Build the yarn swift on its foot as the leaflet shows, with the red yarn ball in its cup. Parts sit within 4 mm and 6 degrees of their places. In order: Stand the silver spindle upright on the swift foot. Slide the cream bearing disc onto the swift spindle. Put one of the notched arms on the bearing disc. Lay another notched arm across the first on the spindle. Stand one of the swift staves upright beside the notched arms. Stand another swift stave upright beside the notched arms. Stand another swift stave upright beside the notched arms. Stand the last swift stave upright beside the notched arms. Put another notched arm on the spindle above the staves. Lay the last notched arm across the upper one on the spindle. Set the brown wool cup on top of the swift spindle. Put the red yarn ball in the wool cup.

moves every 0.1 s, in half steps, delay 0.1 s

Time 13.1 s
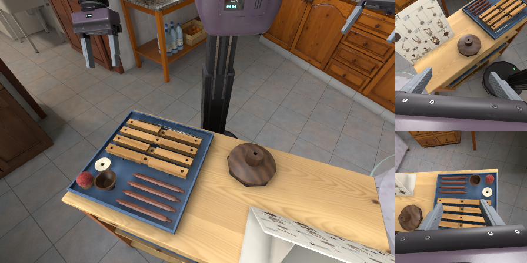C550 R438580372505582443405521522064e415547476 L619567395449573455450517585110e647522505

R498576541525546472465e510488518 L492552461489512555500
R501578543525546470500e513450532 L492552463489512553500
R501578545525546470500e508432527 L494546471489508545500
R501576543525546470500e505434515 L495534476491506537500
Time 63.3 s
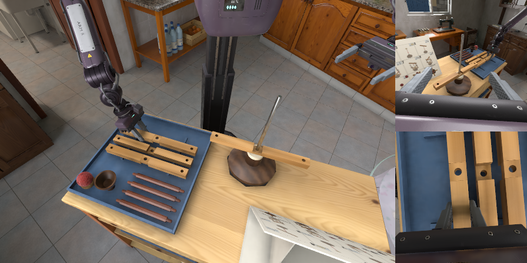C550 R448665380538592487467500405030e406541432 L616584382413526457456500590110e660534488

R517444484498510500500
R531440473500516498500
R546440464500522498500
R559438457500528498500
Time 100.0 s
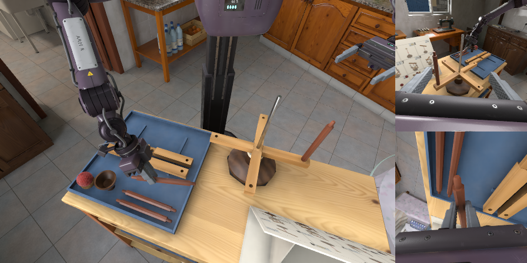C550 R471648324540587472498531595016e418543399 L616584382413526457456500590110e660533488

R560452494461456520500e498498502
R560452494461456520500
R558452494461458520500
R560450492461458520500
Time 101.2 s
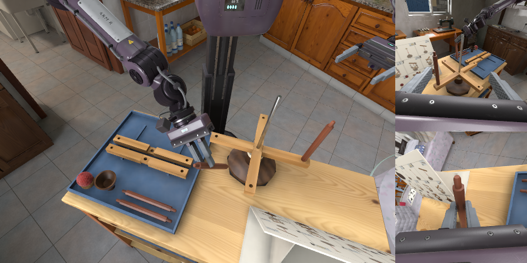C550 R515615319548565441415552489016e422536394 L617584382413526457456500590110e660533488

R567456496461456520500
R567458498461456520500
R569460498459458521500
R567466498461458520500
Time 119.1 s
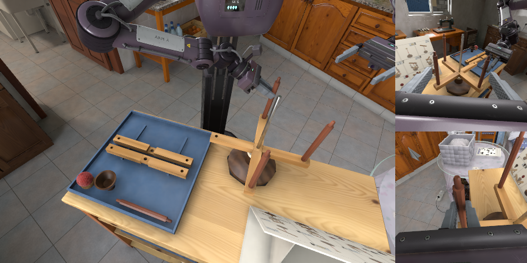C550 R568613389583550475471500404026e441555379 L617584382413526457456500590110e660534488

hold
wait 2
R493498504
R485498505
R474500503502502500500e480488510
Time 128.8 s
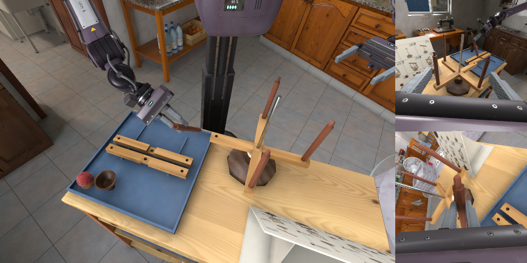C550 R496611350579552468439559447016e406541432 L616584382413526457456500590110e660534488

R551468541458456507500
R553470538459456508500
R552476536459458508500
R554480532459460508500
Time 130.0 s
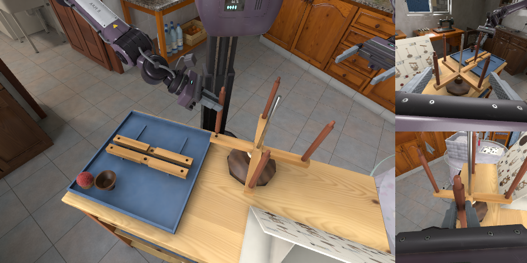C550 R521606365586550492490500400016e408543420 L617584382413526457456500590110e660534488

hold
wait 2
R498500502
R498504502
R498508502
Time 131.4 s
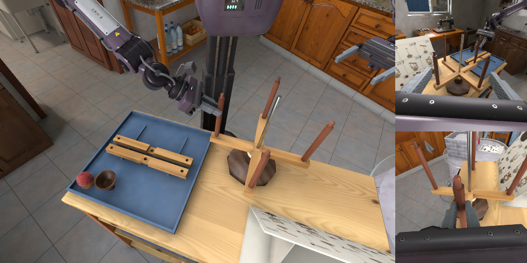C550 R521611365586550492490500400016e409543417 L617584382413526457456500590110e660533488

R498508502
hold
R498502502
R498500502
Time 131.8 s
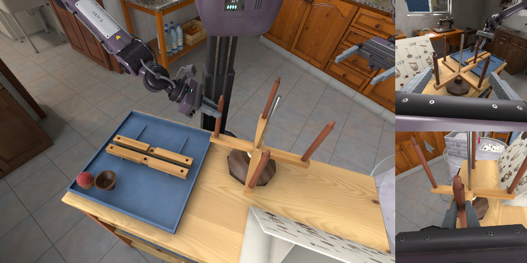C550 R521613365586550492490501400016e409544417 L616584382413526457456500590110e660533488

hold
hold
R498498502500500500511
hold
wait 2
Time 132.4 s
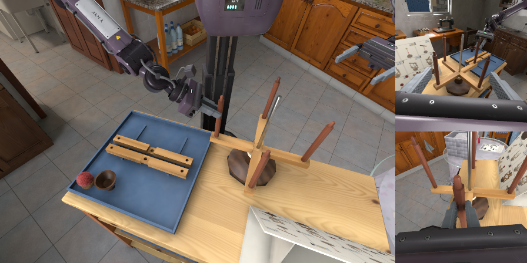C550 R521613365586550492490500400016e409544417 L617584382413526457456500590110e660533488

hold
hold
hold
hold
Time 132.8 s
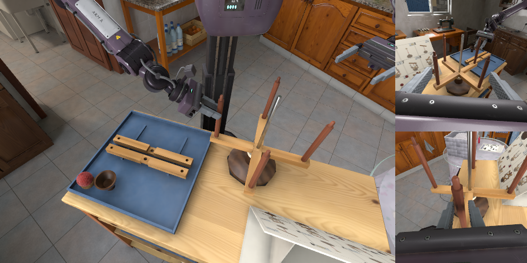C550 R521613365586550492490500400027e409544417 L616584382413526457456500590110e660533488

R494500501500500500508
R484500503
R470500504
R456504505501502504500
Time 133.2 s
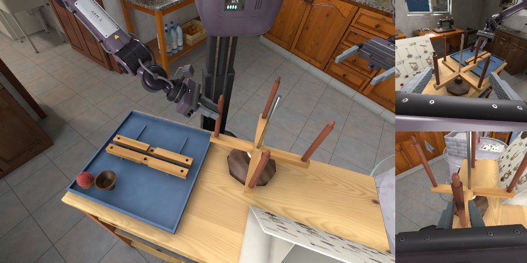C550 R517613365586550492490501401035e408543419 L617584382413526457456500590110e660533488

R436514507502504508500
R420522506500504512500
R405536505504506518500
R399548504504510522500
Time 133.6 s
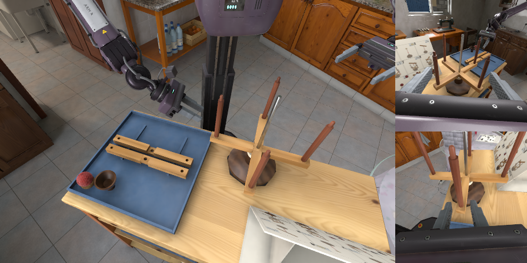C550 R503617366582557489487500401035e407542427 L616584382413526457456500590110e660533488

R397560505505510525500
R395566505508510527500
R396570503508510527500
R397574505506510527500e501506504
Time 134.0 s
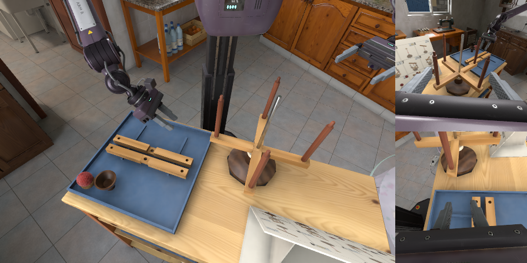C550 R477633366567573486478502403035e405540435 L616584382413526457456500590110e660534488

R399574506506510527500
R405568505505510525500
R419560504504508522500
R433550504504508518500
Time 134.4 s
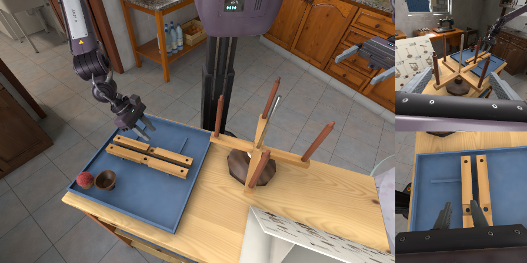C550 R458647367552584485471501404035e406540434 L616584382413526457456500590110e660534488

R454534503503506514500
R474518503502502510500
R488508502
hold
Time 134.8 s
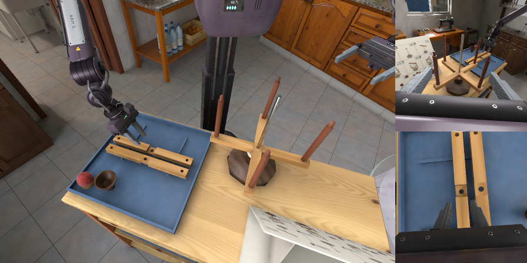C550 R449654367544588486468501405035e406541432 L616584382413526457456500590110e660534488

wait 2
R500512502
R500528502
R500542502
R500550502
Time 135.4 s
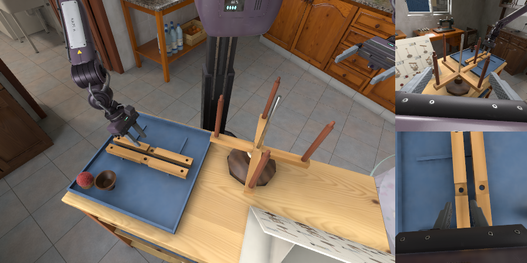C550 R449657367544589486468501405035e406542430 L616584382413526457456500590110e660534488

R498544502498502500500
R498532502
R500520502
R500512502e503504483
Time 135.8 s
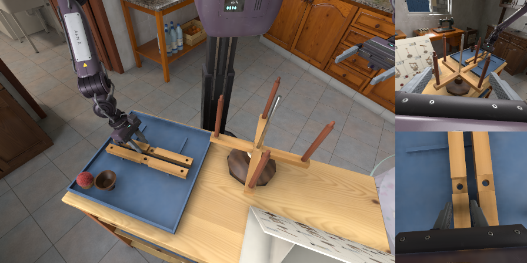C550 R449667367544589485467500405035e407545424 L616584382413526457456500590110e660534488

Re501496487
hold
hold
hold
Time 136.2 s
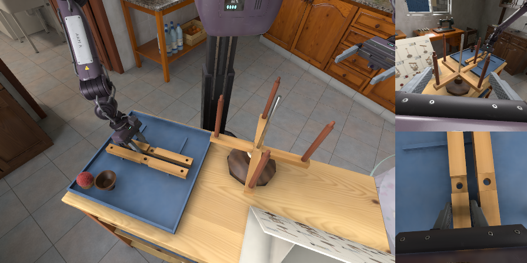C550 R449668367544589485467500405035e408545422 L616584382413526457456500590110e660534488

R500498502500500500465
hold
hold
hold
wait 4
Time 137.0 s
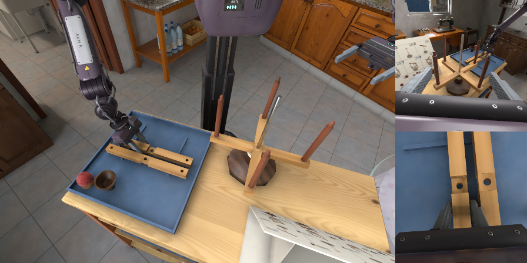C550 R449668367544589485467500405033e408545422 L616584382413526457456500590110e660534488

hold
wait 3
R498494502
R498486502
R502474500
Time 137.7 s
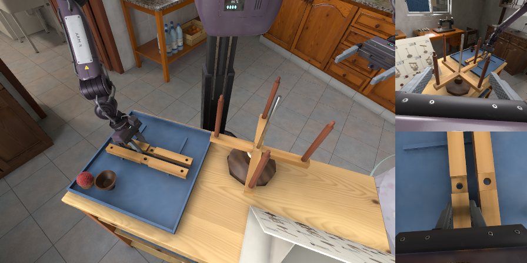C550 R449668367544589485467500405030e408545422 L616584382413526457456500590110e660534488

R504464501
R510450500
R520438496
R533434493
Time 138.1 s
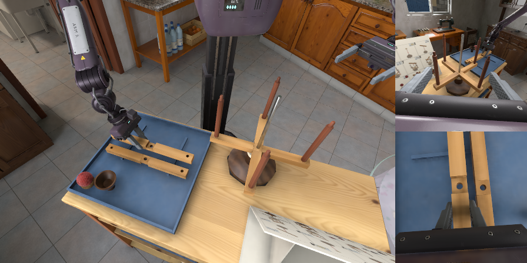C550 R451659366544589485467500405030e407543428 L616584382413526457456500590110e660534488

R549432488
R560430486
R570426482
R572426481
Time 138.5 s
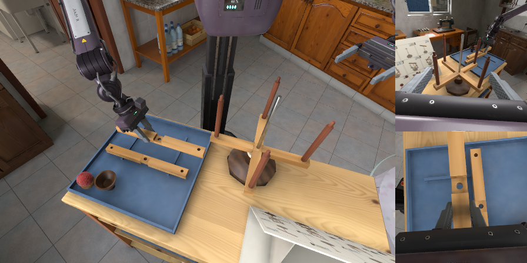C550 R462644363543589485467500406030e406541432 L616584382413526457456500590110e660534488

R574426483
R574426483
R574428483
R574428485
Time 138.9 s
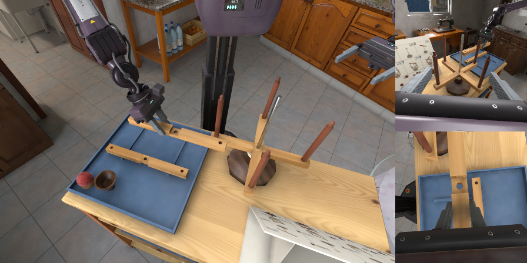C550 R479627359543589485467500406030e406541428 L616584382413526457456500590110e660534488

R574426485
R572428485
R574428485
R575428487500498498500
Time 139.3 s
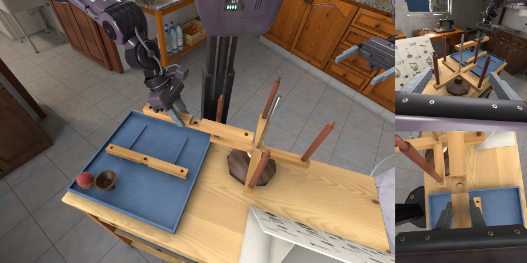C550 R495611355543589485467500406030e409540417 L616584382413526457456500590110e660534488

R575428487e533476432
R575430487e541470430
R577430488e549472429
R578430492e552468434
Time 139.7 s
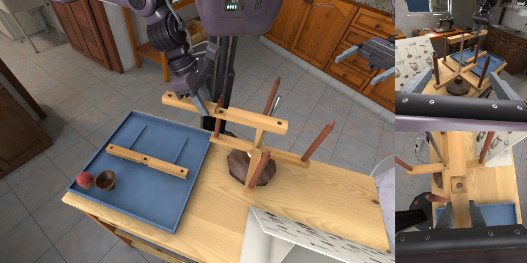C550 R512596352544589485468500405030e417535401 L616584382413526457456500590110e660533488

R578432492
R579436498
R580440504
R576454511
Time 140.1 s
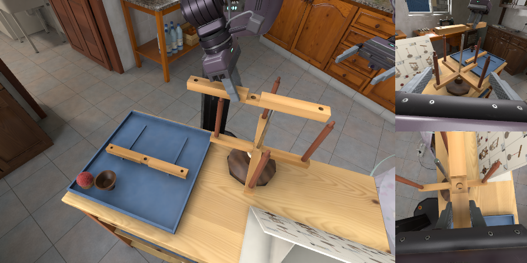C550 R531581350544589485468500405030e429528387 L617584382413526457456500590110e660534489

R569470518
R554490524
R537506523
R520518518
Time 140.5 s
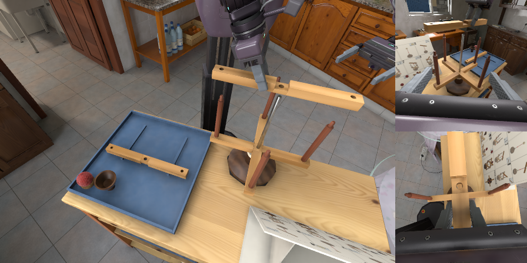C550 R545577354544589485468500405030e441523379 L617584382413526457456500590110e660534489

R507522513
R500516508
R497510505
hold
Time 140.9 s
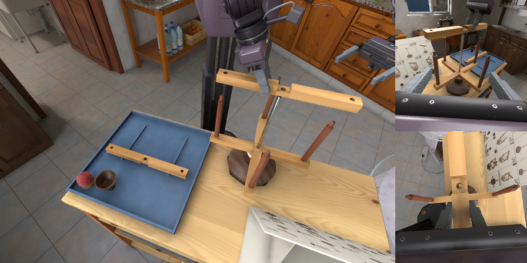C550 R547581356544589485468500405030e444525377 L617584382413526457456500590110e660534489

hold
hold
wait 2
R494498501
hold
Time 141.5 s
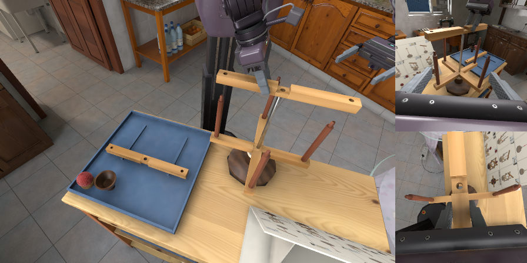C550 R547582356544589485468500405030e444525377 L617584382413526457456500590110e660534489

hold
R496498503
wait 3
R496500503
R496504503
R498508502
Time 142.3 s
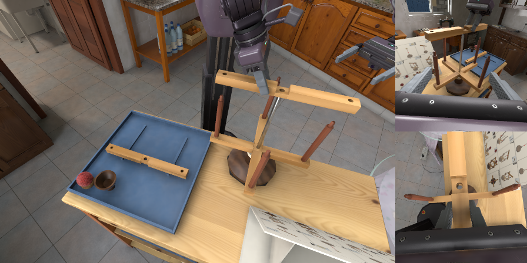C550 R547582356544589485468500405030e443526377 L617584382413526457456500590110e660534489

R498508502
R498508502
R496508503
R496506503
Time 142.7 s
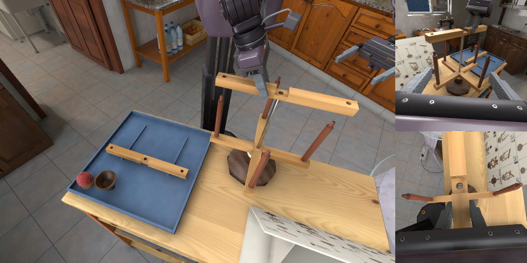C550 R547584356544589485468500405030e443526377 L617584382413526457456500590110e660534489

R496504503
hold
hold
R498498502
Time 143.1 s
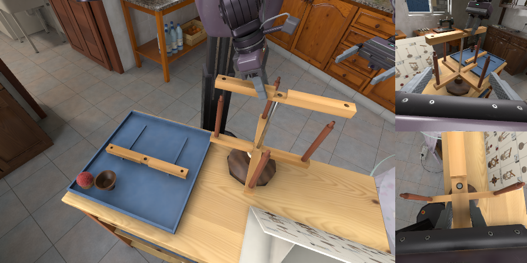C550 R547586356544589485468500405030e443527377 L617584382413526457456500590110e660534489

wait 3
R496500503
hold
R496504503
R496506503
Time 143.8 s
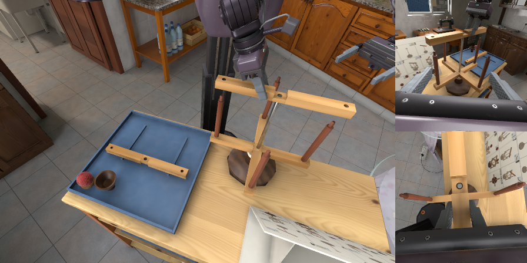C550 R547586356544589485468500405030e443527377 L617584382413526457456500590110e660534489

R498508502
R498510502
R496510503
R496508503
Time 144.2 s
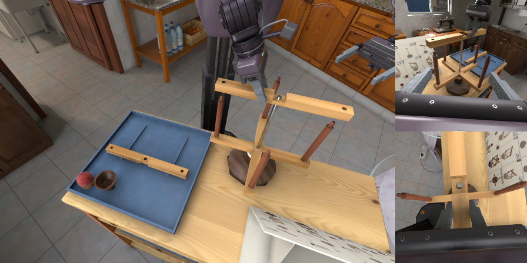C550 R547589356544589485468500405030e443528377 L617584382413526457456500590110e660534489

R496508503
R496508501
R496508501
R498508502e502496500
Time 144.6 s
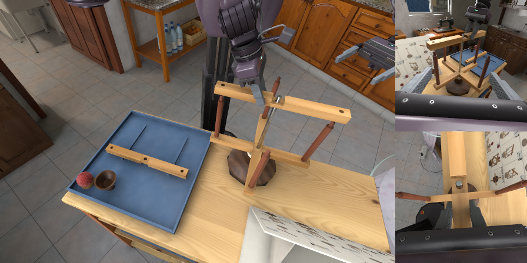C550 R547591356544589485468500405030e443530377 L617584382413526457456500590110e660534489

R498508502e504496499
R496508503e502502500
R496508503e500510498
R496508503e500510498
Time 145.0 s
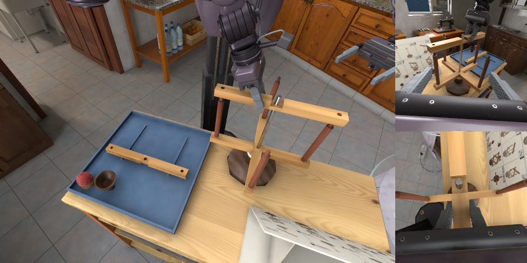C550 R547594356544589485468500405030e443530377 L617584382413526457456500590110e660534489

R496510503e502502500
R496510503e502504500
R498506502
R498508502
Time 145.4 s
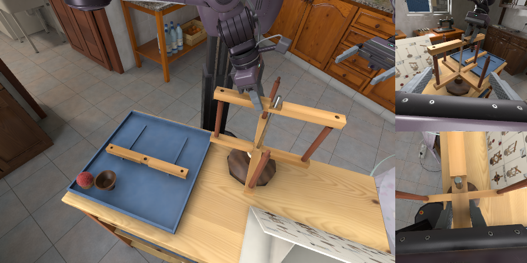C550 R547596356544589485468500405030e443531376 L617584382413526457456500590110e660534488

R496508503
R496508503
R496506503
hold
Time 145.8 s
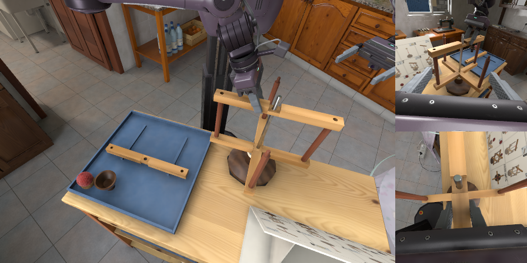C550 R547598356544589485468500405030e443532376 L617584382413526457456500590110e660534488

hold
R498498502
hold
hold
R496500501500500500510
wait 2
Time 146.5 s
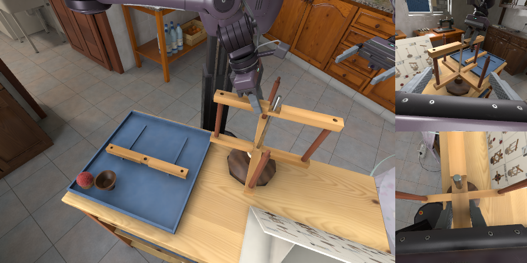C550 R547599356544589485468500405030e443532376 L617584382413526457456500590110e660534488

hold
R498498502
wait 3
R495492503
R493486504
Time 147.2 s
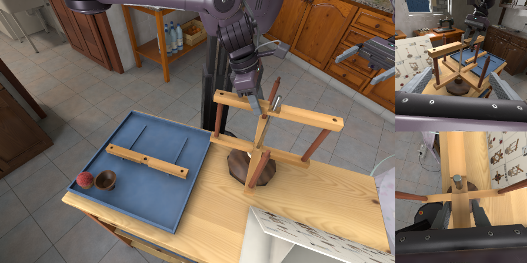C550 R547599356544589485468500405040e443532376 L617584382413526457456500590110e660534488

R489476504
R485466505
R470458502
R454454497
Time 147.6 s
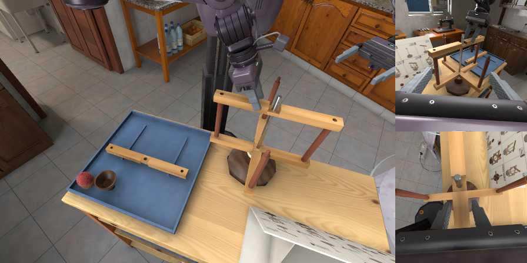C550 R545594357544589485468500405040e441530378 L617584382413526457456500590110e660534488

R432462489
R415472485
R400486480500500502500
R389498478
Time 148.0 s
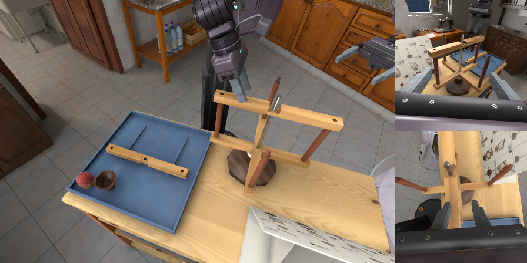C550 R531586354544589485468500405040e430529386 L617584382413526457456500590110e660534488

R386514483
R387528487
R390540490500500502500
R392550494
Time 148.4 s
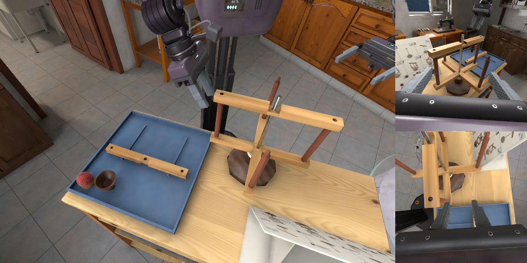C550 R507588350544589485468500405040e416534402 L617584382413526457456500590110e660534488

R398560499
R404568501500500502500
R409576504
R414582508500500502500
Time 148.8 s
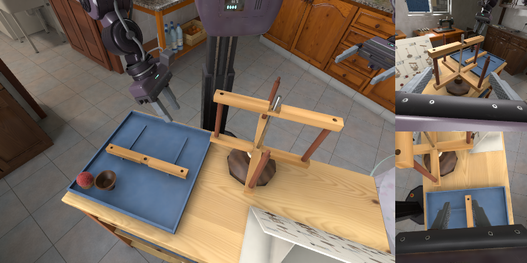C550 R481604348543589486468500405040e408539420 L616584382413526457456500590110e660534488

R418588511
R425590513
R428592515
R432594516500500502500
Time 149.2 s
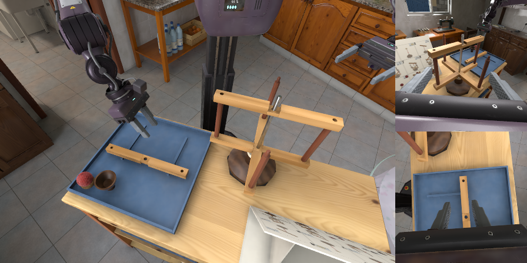C550 R466621350542590486468500405040e407540426 L616584382413526457456500590110e660534488

R436596517
R442594518
R450580516500502502500
R460564514
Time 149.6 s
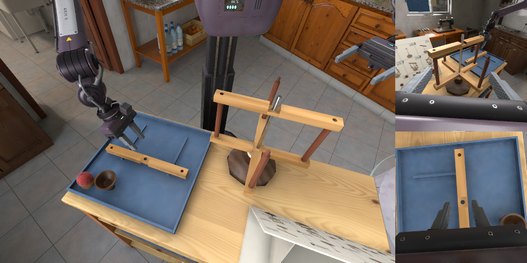C550 R451643353542590487469501405040e407542426 L616584382413526457456500590110e660534488

R473544510
R485526507
R493510506
R499502504
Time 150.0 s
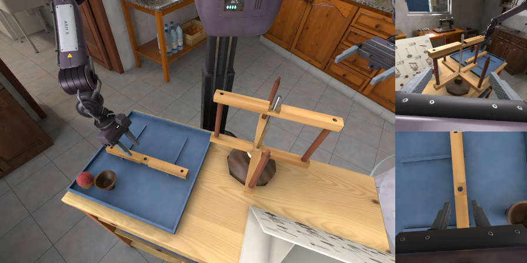C550 R445654355541590487468501405040e407543423 L616584382413526457456500590110e660534488

hold
hold
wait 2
R504500501
hold
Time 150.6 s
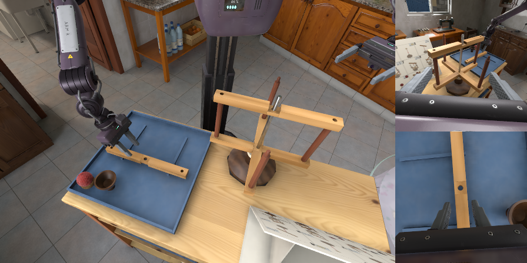C550 R445654355541590487468501405040e407544424 L616584382413526457456500590110e660534488

hold
hold
R498510502
R498526502
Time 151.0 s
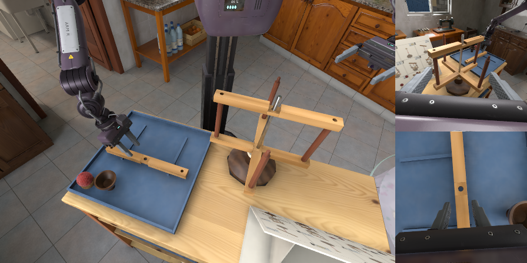C550 R445655355541590487468500405040e407544423 L616584382413526457456500590110e660534488

R500542502
R500550500
R500544500498500500500
R500532502
